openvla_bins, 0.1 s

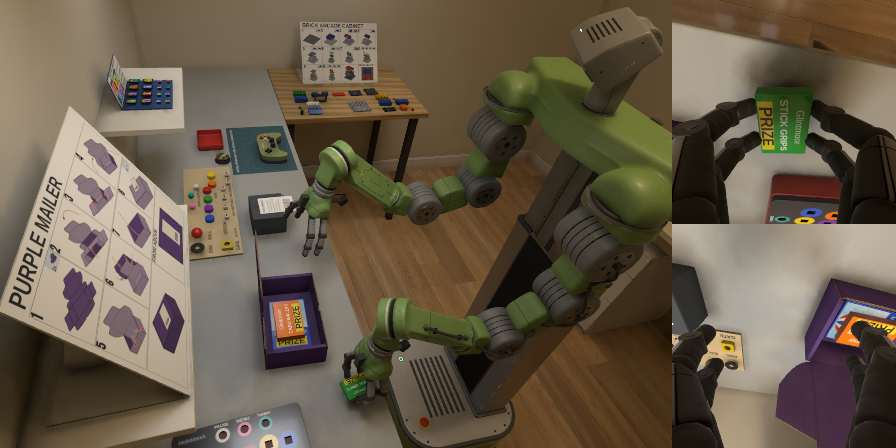R -95 23 1163, -40 71 58, 42 71 -57, 126, tips 19 -71 146, 18 71 147, -18 71 147, -18 -72 146. L 57 377 992, -25 75 61, 42 65 -63, 44, tips 18 29 146, 18 -31 146, -18 -30 146, -18 30 146. Base. Camera 1767, 11 -73 -68

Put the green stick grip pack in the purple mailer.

128 128 128 128 128 128 255 128 128 128 128 128 128 128 128 128 128 128 128 123 117 121 127 136 135 59 128 128 128 128 128 128 128 128 128 128 128 128 128 128 128
